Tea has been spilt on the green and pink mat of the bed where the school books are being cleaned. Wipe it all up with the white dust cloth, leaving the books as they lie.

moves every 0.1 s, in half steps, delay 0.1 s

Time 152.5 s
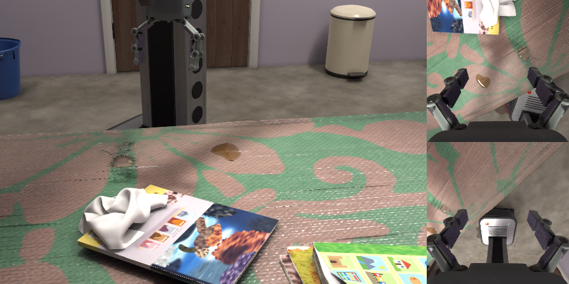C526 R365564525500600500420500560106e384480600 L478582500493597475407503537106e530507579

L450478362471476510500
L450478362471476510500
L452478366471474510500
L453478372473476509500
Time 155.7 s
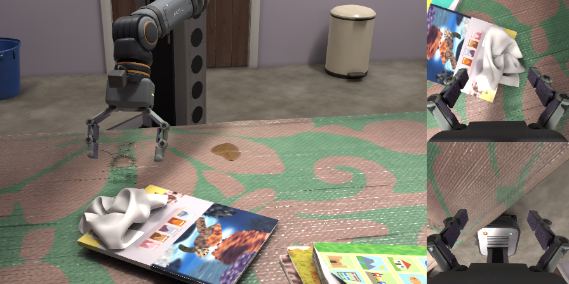C526 R366599525500600500420500560106e383511599 L463611458494585448401500511106e498545562

R501528506 L499528503
R501512506 L499512503
hold
hold
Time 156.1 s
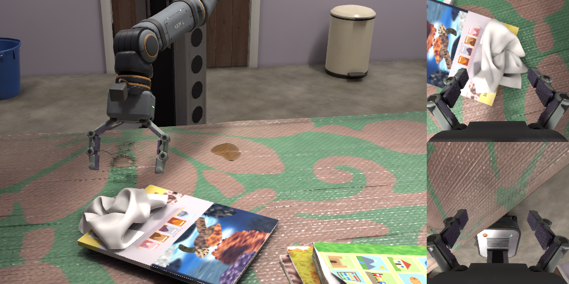C526 R365604525500600500420500560106e384520600 L463616458494585447401500511106e499552562

hold
hold
hold
L499510494
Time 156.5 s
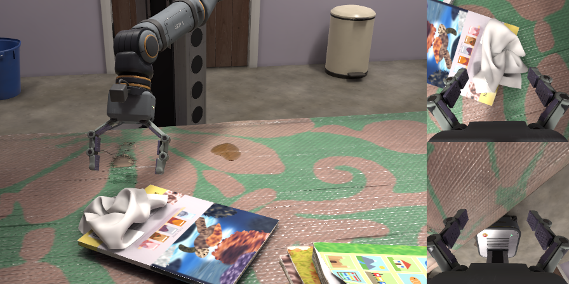C526 R366604525500600500420500560106e384521600 L463616458494585447401500511106e499552562

L498524485
L496542474
L497552467
L496550470
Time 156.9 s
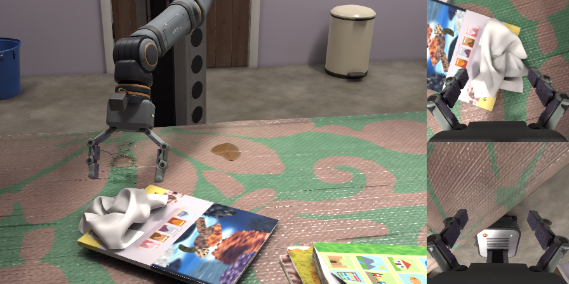C526 R366604525500600500420500560106e384521600 L463621456494585448401500511106e496552560

L495540475
L496524486
hold
L500502500
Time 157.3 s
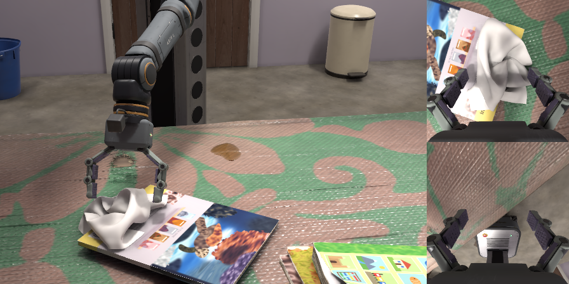C526 R365604525500600500420500560106e384521600 L462627452494585448401500511106e488548554

L501498502499500498460
L501498502499500498460
L501498502500500500460
hold
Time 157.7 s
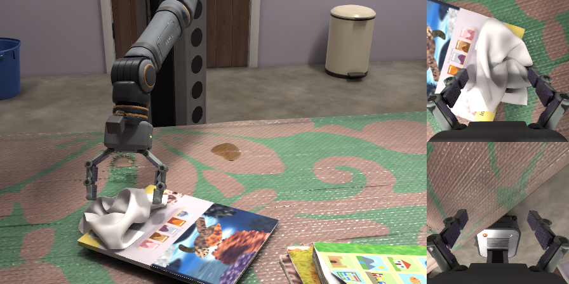C526 R366604525500600500420500560106e384520600 L462628451494585447401500511104e487547554

L499496503500500500460
L499496503500500500460
L499496503500500500490
L499496503498500501490
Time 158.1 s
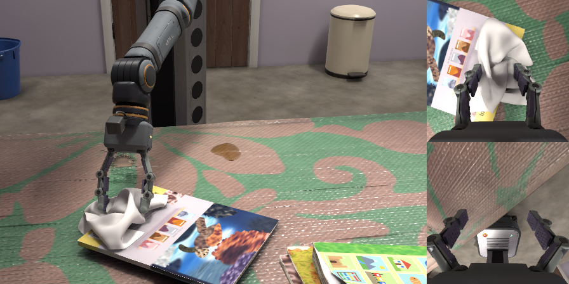C526 R366604525500600500420500560106e384520600 L462628451494585448401500511054e487547554

L501496502498500501490
L502496503500500500490
L502496503500500500490
L500496504500500500490
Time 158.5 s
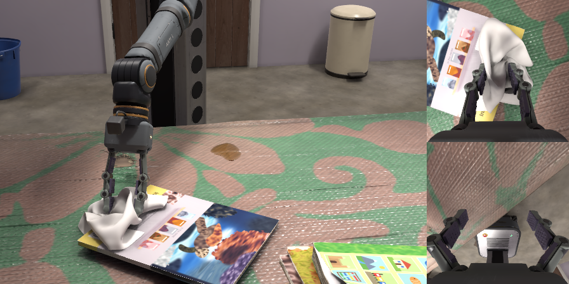C526 R366604525500600500420500560106e384520600 L462628451494585447401500511040e487547554

L499496503499500498490
L499496503499500498490
hold
L499496503500500500490
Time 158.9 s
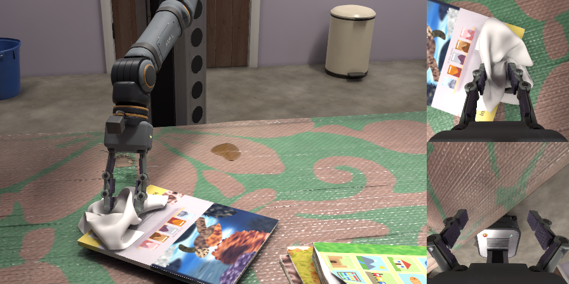C526 R366604525500600500420500560106e384520600 L462628451494585447401500511035e487547554

L499496503500500500490
L499496503500500500490
L501496502500500500490
L501496502500500500490
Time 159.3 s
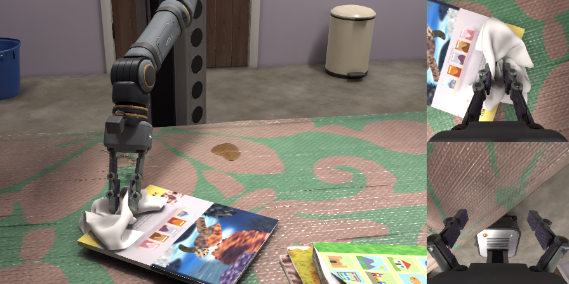C526 R366604525500600500420500560106e384520600 L462628451494585447401500511018e487547554

L501496502500500500491
L501496502500500500493
L500496504500500500495
hold
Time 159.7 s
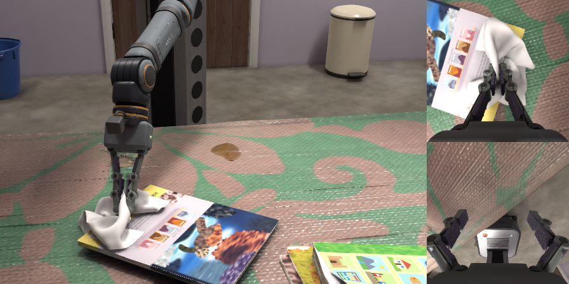C526 R366604525500600500420500560106e384520600 L462628451494585447401500511005e487547554

hold
hold
hold
hold
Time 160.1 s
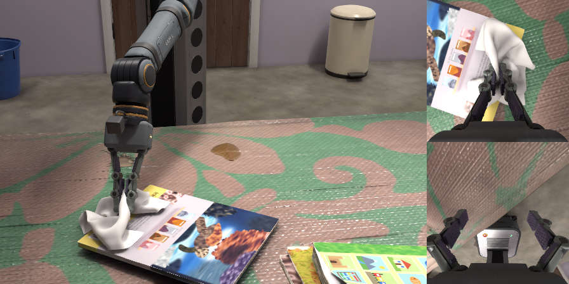C526 R366604525500600500420500560106e384520600 L462627451494585447401500511005e487547554

hold
hold
L500494504
hold
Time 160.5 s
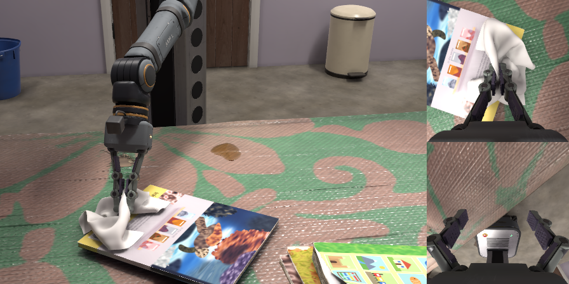C526 R366604525500600500420500560106e384520600 L462627451494585447401500511005e487547554

hold
hold
hold
L504474507501500497500
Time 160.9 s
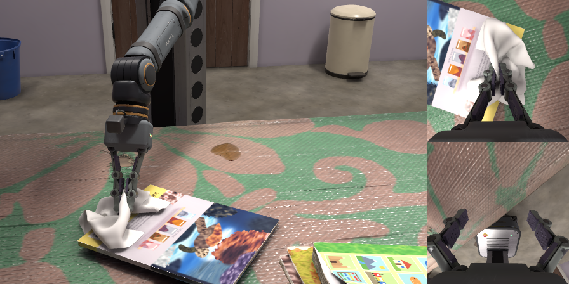C526 R366604525500600500420500560106e384520600 L462627452494585447401500511005e487548554

L508450514505500492500
L513414522509498488500
L519386531515498482500
L529370541517498478500
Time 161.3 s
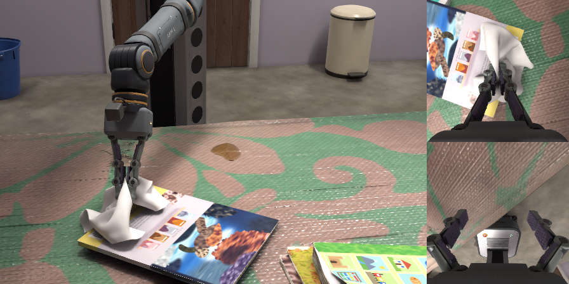C526 R366604525500600500420500560106e384520600 L464618454499587450401505511005e493550557

L540368555521498473500
L556390578524496474500
L570416601528494474500
L583452618531494477500
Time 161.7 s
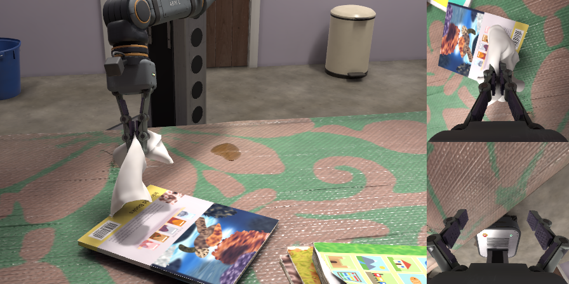C526 R366604525500600500420500560106e384520600 L470602462509590458402515511005e499550558

L588478627530492480500
L593496631530492480500
L594504633528492481500
L594506633528494481500
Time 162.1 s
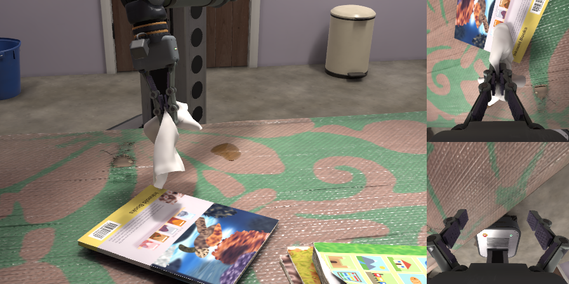C526 R366604525500600500420500560106e384520600 L483598480520594472403524510005e515548563

L592508634529494483500
L592508634529494483500
L592514634529492483500
L587530625528492485500
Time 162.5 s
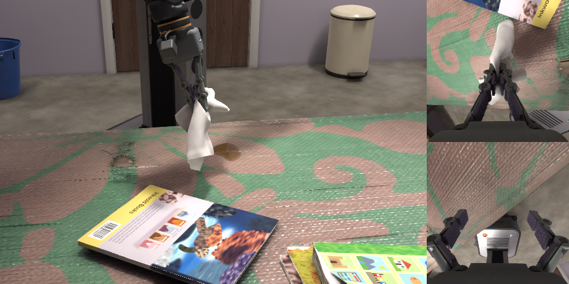C526 R366604525500600500420500560106e384520600 L496600500529594485406531511005e532539568

L577550613525494487500
L561574590519494496500
L544594565509496504500
L527610542502498511500
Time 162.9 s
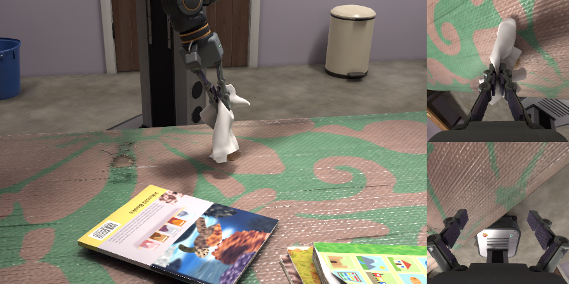C526 R366604525500600500420500560106e384520600 L508608516535594497407535512005e543528571

L518614526498500513500
L510602517496500512500
L505580513496500509500
L502550508497500507500
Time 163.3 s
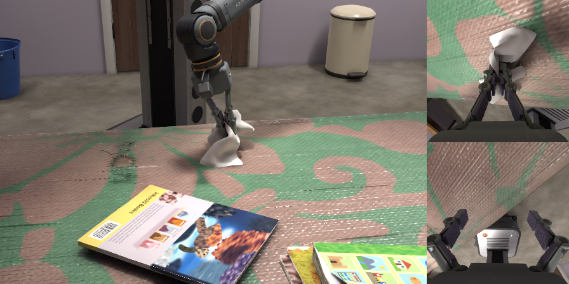C526 R366604525500600500420500560106e384520600 L511625520529596498405529511005e541536579

L500526504
hold
hold
hold
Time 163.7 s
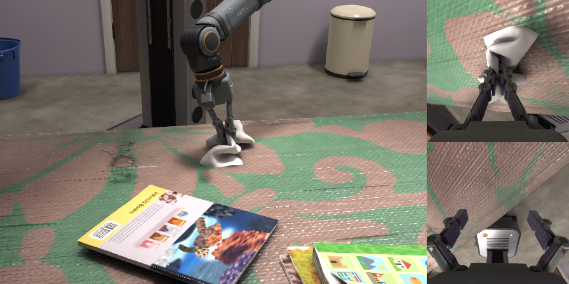C526 R366604525500600500420500560106e384520600 L511630520527596497404527511005e539540582

hold
hold
hold
L500498500
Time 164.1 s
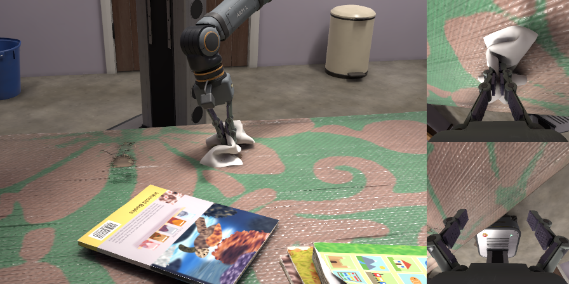C526 R366604525500600500420500560106e384520600 L511630520527596497404527511005e539540582

hold
hold
hold
hold
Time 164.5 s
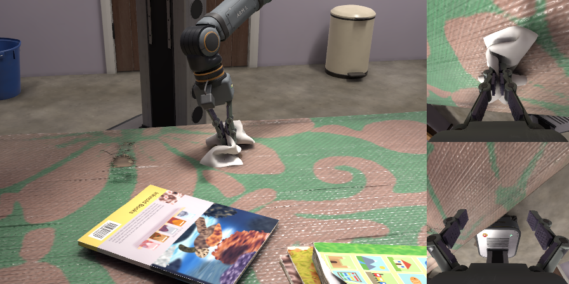C526 R366604525500600500420500560106e384520600 L511630520527596497404527511005e538540582

L501500513
L501500525
L491502540
L479502547
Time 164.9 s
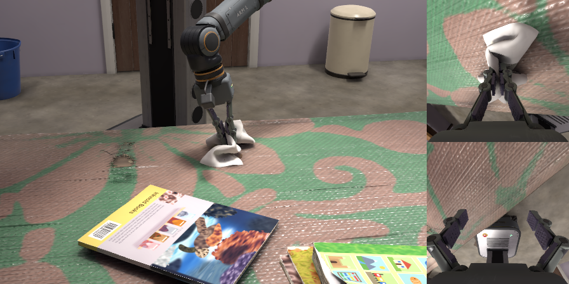C526 R366604525500600500420500560106e384520600 L511630522527596497404527511005e539540583

L462502537
L450502514
L452502482
L460502456
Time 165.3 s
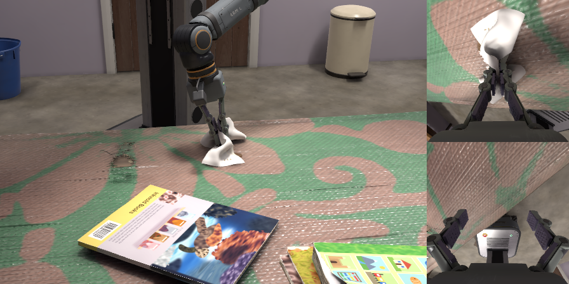C526 R366604525500600500420500560106e384520600 L505631527527596497404527511005e538542587

L480502440
L497502432
L515502432
L532502437
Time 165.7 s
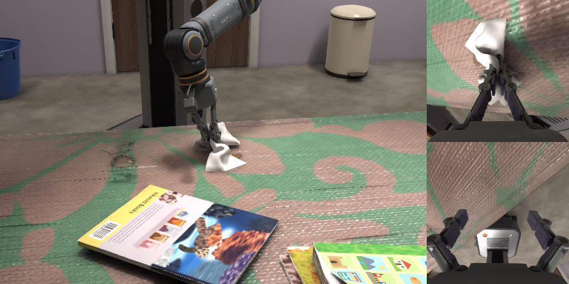C526 R366604525500600500420500560106e384520600 L502631518527596498404527511005e530548584

L547502451
L560500468
R500496504 L568500492
L568500515
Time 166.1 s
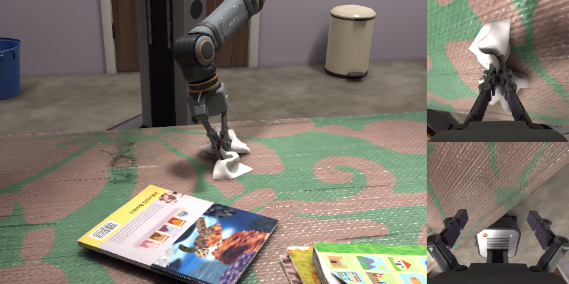C526 R366604525500600500420500560106e384520600 L509632510527596497404527511005e529547578

L558500538
L544500558
L528500570
L510500575
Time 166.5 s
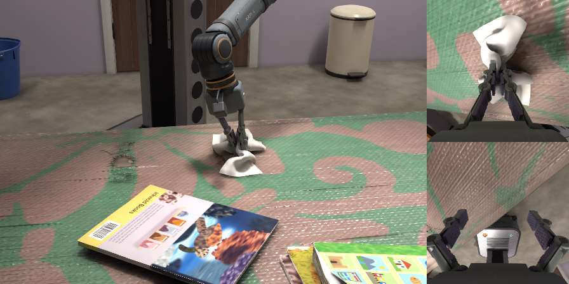C526 R366604525500600500420500560106e384520600 L517632515527596496404527511005e537540579

L492502577
L478502576
L462502569
L450500560
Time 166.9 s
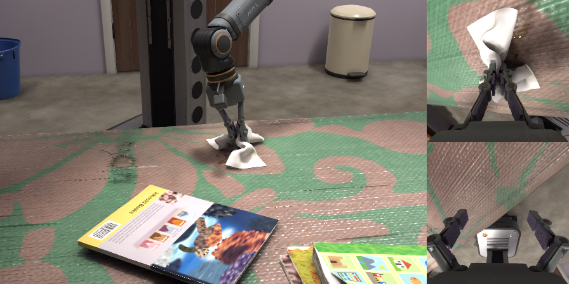C526 R366604525500600500420500560106e384520600 L517632526528596496405528511005e543535583

L441502545
L432502527
L429502503
L433500482
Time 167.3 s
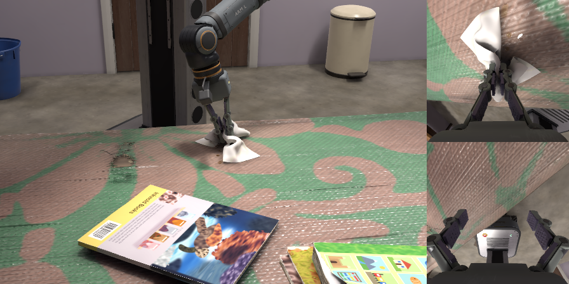C526 R366604525500600500420500560106e384520600 L509632532528596497405528511005e541540589

L445500458
L460500445
L476500433
L493500430
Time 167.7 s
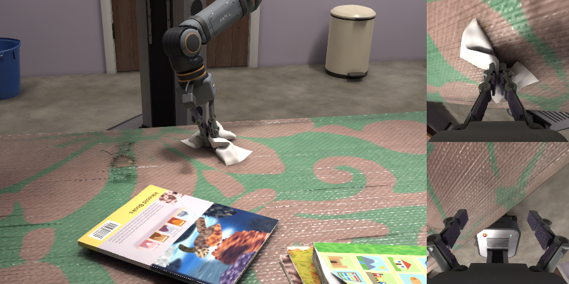C526 R365604525500600500420500560106e384520600 L501632526528596497405528511005e532548589

L509500429
L525500433
L539500441
L552500450
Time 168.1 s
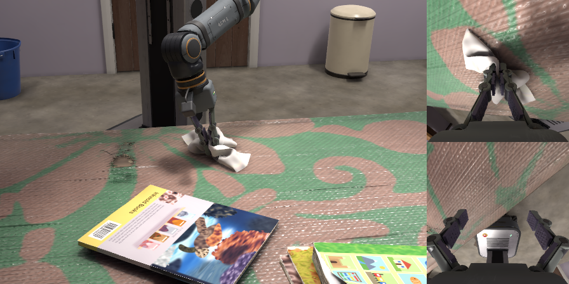C526 R365604525500600500420500560106e384520600 L502632515527596498404527511005e527550583

L562500467
L569500487
L570500512
L564500534
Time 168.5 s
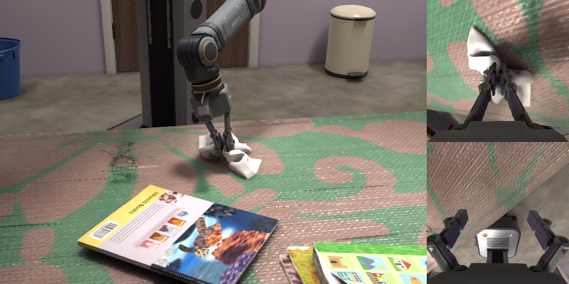C526 R365604525500600500420500560106e384520600 L511632510527596497404527511005e530546578

L546500554
L526502566
L502502573
L483502573
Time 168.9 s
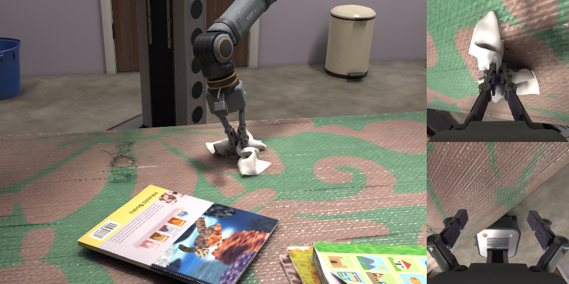C526 R366604525500600500420500560106e384520600 L518632517527596496404528511005e539539580

L466502567
L452502557
L446502539
L447502520
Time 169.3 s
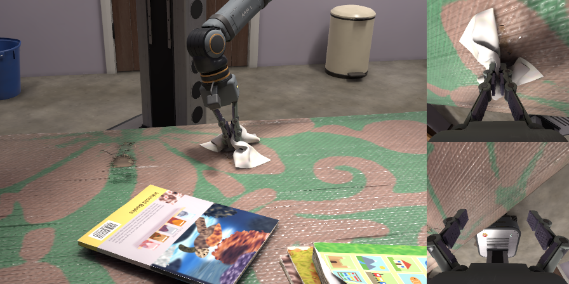C526 R366604525500600500420500560106e384520600 L513632526528596496405528511005e541538585

L460500508
hold
hold
hold
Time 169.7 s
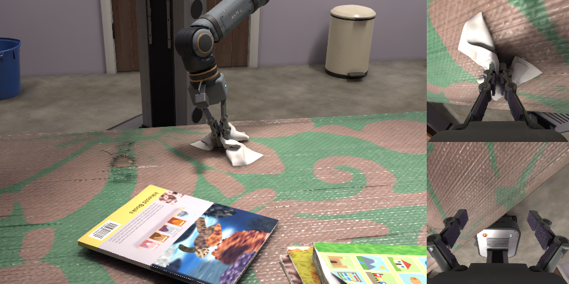C526 R365604525500600500420500560106e384520600 L508632527528596497405528511005e538543587

hold
hold
L493478500
L485456498499500503500
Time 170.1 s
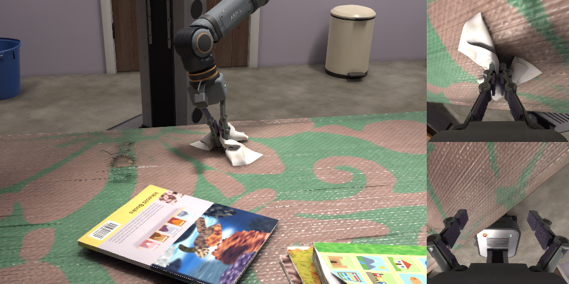C526 R366604525500600500420500560106e384520600 L508632527528596497405528511005e537543587

L473422493499500505500
L462396490
L441384484501500506500
L421386477501500506500
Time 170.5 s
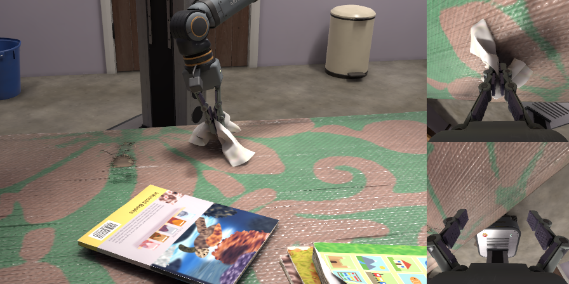C526 R366604525500600500420500560106e384520600 L503621526525597496404526511005e542537583

L396410467501500509500
L379438458499500510500
L366464455500500512500
L356478451500500512500
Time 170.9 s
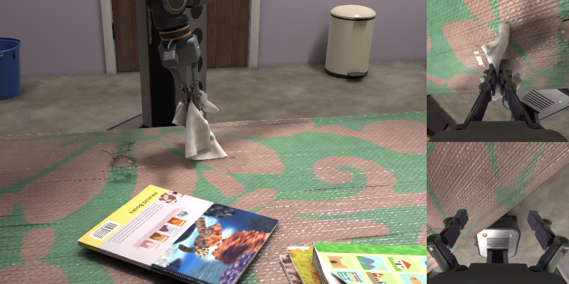C526 R366604525500600500420500560106e384520600 L489608521521598496403521511005e539538577

L350486452498500513500
L347488452498500513500
L348490453497502511500
L347490452497502511500
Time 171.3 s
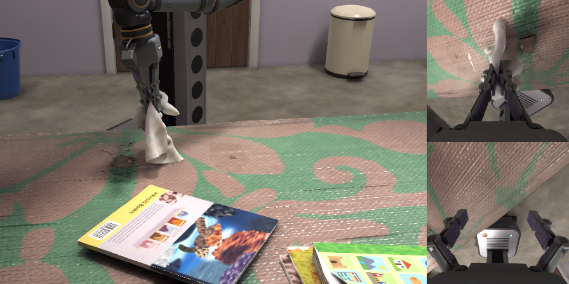C526 R365604525500600500420500560106e384520600 L467607513515599497402515510005e514555578

L350496452497502511500
L353504453498500513500
L370528459497500511500
L393556466497500511500
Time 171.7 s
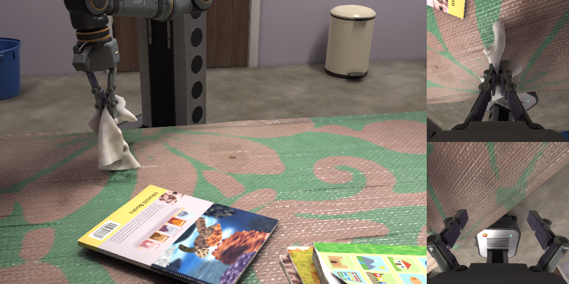C526 R365604525500600500420500560106e384520600 L445607505509600497401510511005e489560574

L426584477
L452600487
L471594494
L483578499
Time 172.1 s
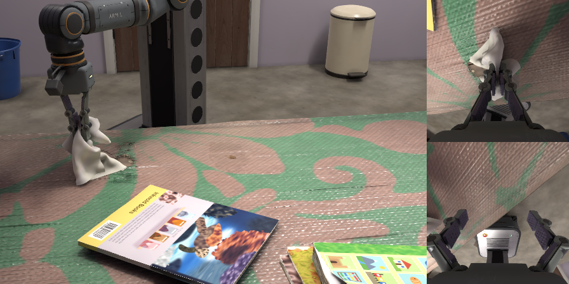C526 R365604525500600500420500560106e384521600 L433619501506600497401507511005e476558571

L491550501
hold
hold
hold
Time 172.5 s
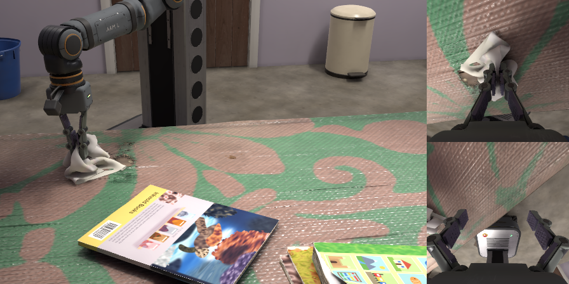C526 R365604525500600500420500560106e384521600 L432627501506600496401506511005e473557571

hold
hold
hold
hold
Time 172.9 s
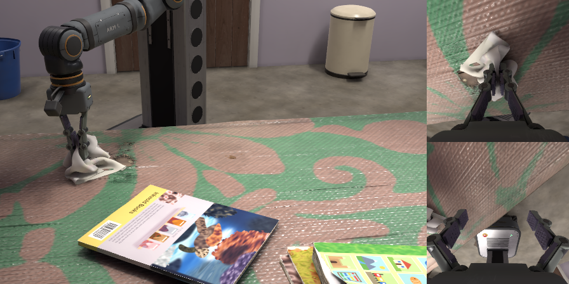C526 R365604525500600500420500560106e384520600 L432628501505600496401506511005e473557571

hold
hold
hold
hold
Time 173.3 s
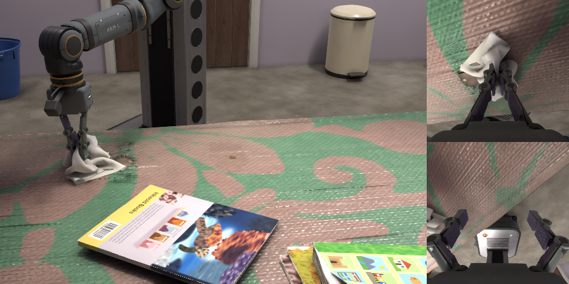C526 R365604525500600500420500560106e384520600 L432628501505600496401506511005e473557571

L507478503
L515454502
L529420506501500497500
L543396509
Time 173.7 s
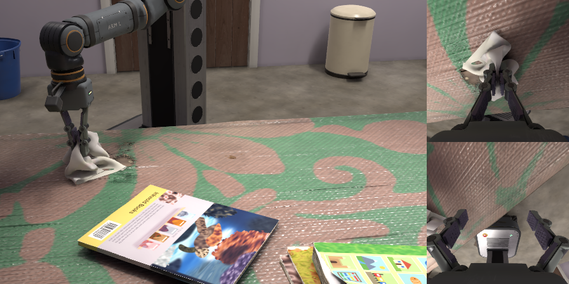C526 R365604525500600500420500560106e384520600 L433624501505600495401506511005e474557571

L566388512500500493500
L592398517501500490500
L617430521503500489500
L635462524502500487500
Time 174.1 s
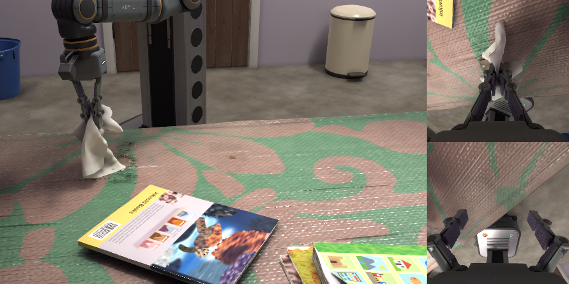C526 R365604525500600500420500560106e384520600 L443609503508600495401509511005e482559573

L646488526503500486500
L651502526502502487500
L654508527502502487500
L654510527503500489500
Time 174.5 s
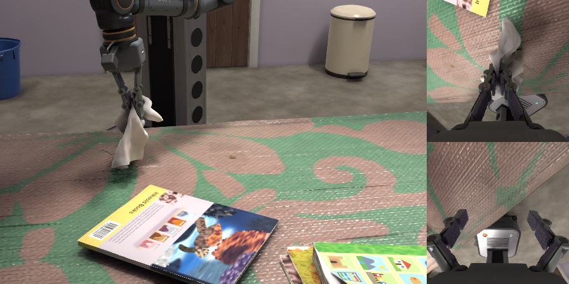C526 R365604525500600500420500560106e384520600 L465607506514599495402515511005e502558574

L652512528503500489500
L652512528503500489500
L651514526502500487500
L646520526502500487500
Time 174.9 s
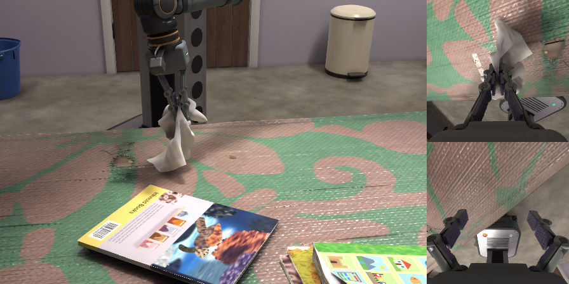C526 R366604525500600500420500560106e384520600 L488609510520598496403520511005e527547574

L628540523501500490500
L607562520502500492500
L576584515501500495500
L550598510
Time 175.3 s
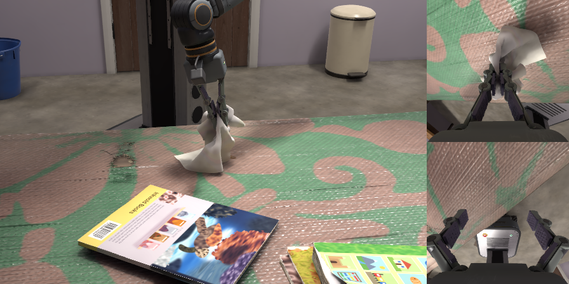C526 R366604525500600500420500560106e384520600 L507616513525597497404525511005e541531573

L528594509
L516578507
L506550506
hold
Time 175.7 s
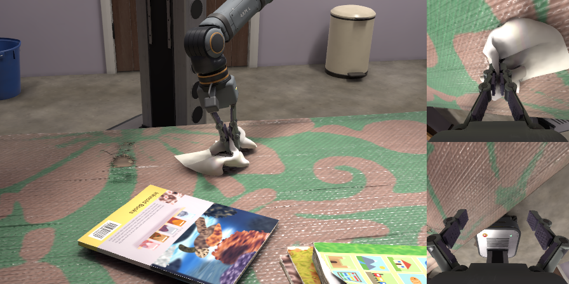C526 R365604525500600500420500560106e384520600 L513630514526597498404526511005e537540578

L499508503499500498500
hold
hold
hold
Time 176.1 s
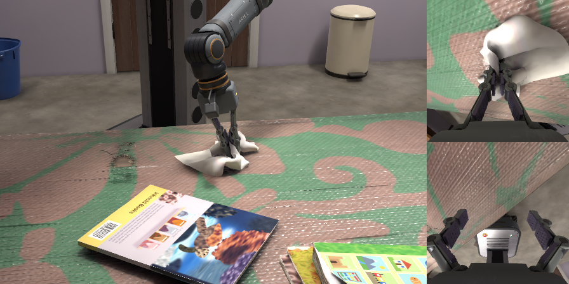C526 R366604525500600500420500560106e384520600 L513632514527596497404527511005e535542579

hold
hold
hold
L500498504
